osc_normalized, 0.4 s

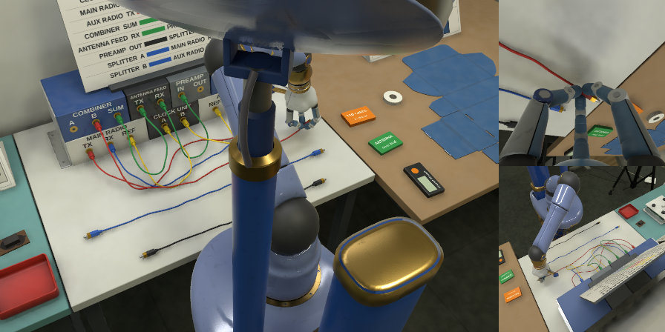R 473 -329 45, 1 -20 -98, 7 -98 20, 4, tips 0 -9 144, 10 3 145, -11 3 145. Base. Camera -390 350 1024, 59 -34 -73, -49 -87 2

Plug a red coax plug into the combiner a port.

[-0.115, 0.275, 0.181, 0.104, 0.028, 0.419, 0.99, 0.000, 0.000, 0.000, 0.000, 0.000, 0.000, 0.000, 0.000, 0.000, 0.000, 0.000, 0.000]
